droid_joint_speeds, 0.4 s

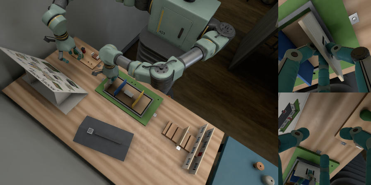R joints 89 68 -90 103 -125 108 1, 454 -411 168, 0 1 -100, -100 1 0, 57, tips 0 -36 146, 31 18 146, -32 18 147. L joints 86 -14 -103 80 -120 92 -22, 397 -177 79, 1 0 -100, 0 -100 0, 0, tips 0 10 145, 5 -5 145, -4 -5 145. Torso joints 388. Base. Camera 732 151 859, -42 -16 -89, -55 82 11

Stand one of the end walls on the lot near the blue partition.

[0.00, 0.00, 0.00, -0.01, 0.00, 0.00, 0.00, 0.60, 0.000, 0.000, 0.000, 0.000, 0.000, 0.000, 0.000, 0.000, 0.000, -0.06, 0.00, 0.03, -0.02, -0.08, 0.04, -0.03, 0.72, 0.000, 0.000, 0.000, 0.000, 0.000, 0.000, 0.000, 0.000, 0.000, 0.001, 0.000, 0.000, 0.000]
